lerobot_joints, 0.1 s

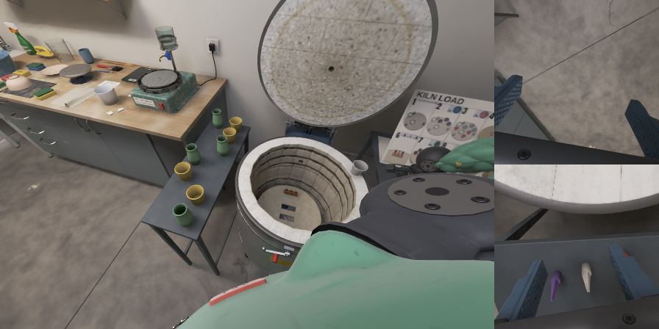R joints 51 123 -106 124 -101 38 -49, 167 -735 615, 0 0 -100, 79 -62 0, 66. L joints 149 87 -130 102 97 -108 15, 591 692 1053, 0 0 -100, 0 100 0, 110. Torso joints 803. Base. Head -30 50. Camera 121 -38 1268, 55 -32 -77, -50 -87 0
{"right_j1.pos": 51.2, "right_j2.pos": 122.8, "right_j3.pos": -105.7, "right_j4.pos": 123.9, "right_j5.pos": -100.8, "right_j6.pos": 38.1, "right_j7.pos": -48.9, "right_grip.pos": 60, "left_j1.pos": 149.0, "left_j2.pos": 86.5, "left_j3.pos": -129.7, "left_j4.pos": 101.8, "left_j5.pos": 97.1, "left_j6.pos": -108.1, "left_j7.pos": 15.3, "left_grip.pos": 100, "t1.pos": 802.9, "forward.pos": 0.0, "left.pos": 0.0, "turn_left.pos": 0.0, "pan.pos": -30.0, "tilt.pos": 50.0}

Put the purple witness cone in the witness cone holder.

{"right_j1.pos": 50.6, "right_j2.pos": 125.7, "right_j3.pos": -109.0, "right_j4.pos": 122.0, "right_j5.pos": -97.7, "right_j6.pos": 34.5, "right_j7.pos": -56.4, "right_grip.pos": 60, "left_j1.pos": 149.0, "left_j2.pos": 86.5, "left_j3.pos": -129.7, "left_j4.pos": 101.8, "left_j5.pos": 97.2, "left_j6.pos": -108.1, "left_j7.pos": 15.3, "left_grip.pos": 100, "t1.pos": 802.7, "forward.pos": 0.1, "left.pos": 0.0, "turn_left.pos": 0.0, "pan.pos": -30.0, "tilt.pos": 50.0}
